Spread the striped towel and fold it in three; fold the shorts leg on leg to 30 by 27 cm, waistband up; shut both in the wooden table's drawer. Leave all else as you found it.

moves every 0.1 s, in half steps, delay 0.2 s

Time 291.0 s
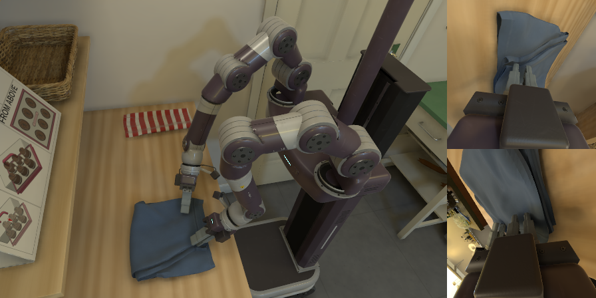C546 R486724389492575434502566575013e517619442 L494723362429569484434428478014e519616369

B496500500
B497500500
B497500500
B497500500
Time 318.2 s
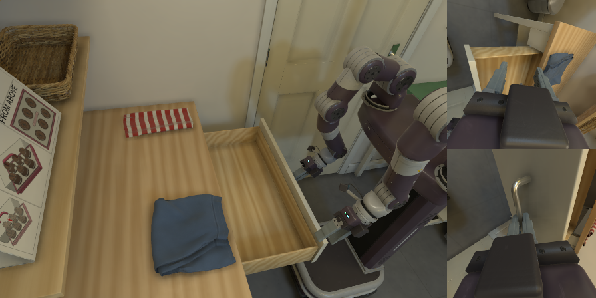C546 R596757455434573484429432481010e605653456 L591703357444582486421443480059e618587364

R520504506
R520504506500500494500
R520504506
R518504504
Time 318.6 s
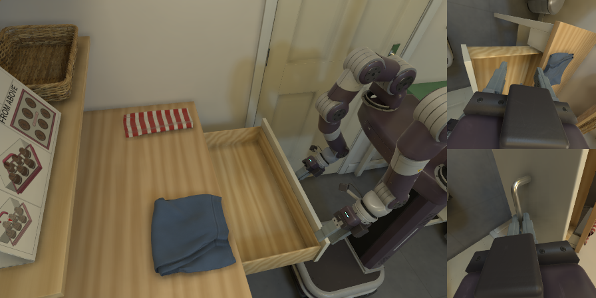C546 R599757456434574484429433481010e606654455 L591703357444582486421443480059e618587364

R514504504
hold
hold
R502498500500500500500
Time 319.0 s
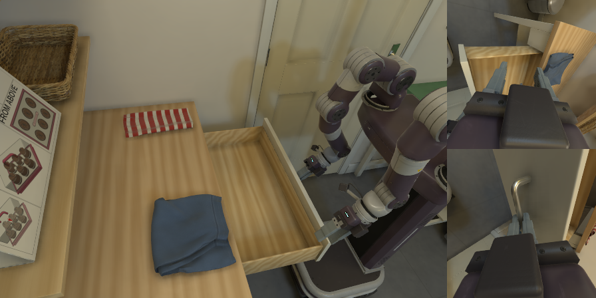C546 R600757456435574484428433481010e607654455 L591703357444582486421443480059e618587364

hold
hold
hold
hold
hold
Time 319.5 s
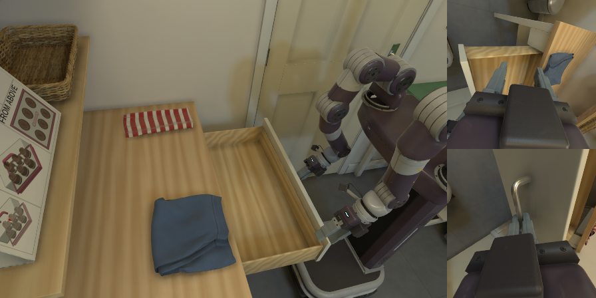C546 R600757456435574484428433481010e607654455 L591703358444582486421443480059e618587364

hold
hold
hold
R502498500500500500508
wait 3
R500500500500500500508
hold
